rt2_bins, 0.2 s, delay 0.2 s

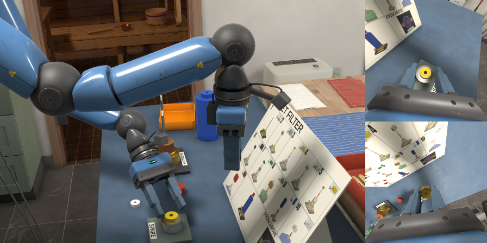R 654 -261 237, 0 0 -100, -25 -97 0, 27. L 527 -157 61, 35 -71 -62, -90 -45 0, 46. Base. Camera 527 -1035 695, 4 90 -43, 100 -7 -5

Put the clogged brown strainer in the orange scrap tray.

0 128 128 128 128 128 128 202 119 161 137 129 128 135 74 128 128 128
